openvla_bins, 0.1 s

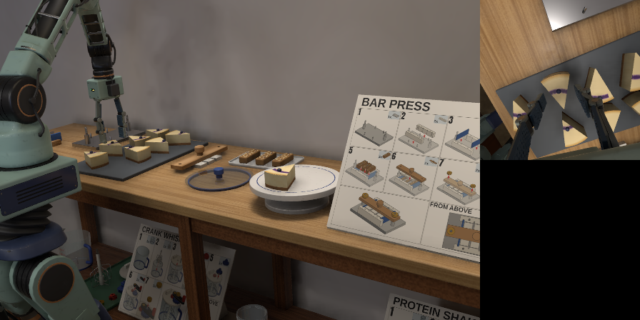R -410 -84 1934, 8 95 29, 67 -27 69, 64. Base. Camera 538, -8 -95 -29

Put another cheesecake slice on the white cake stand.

128 133 130 128 128 128 118 128 128 128
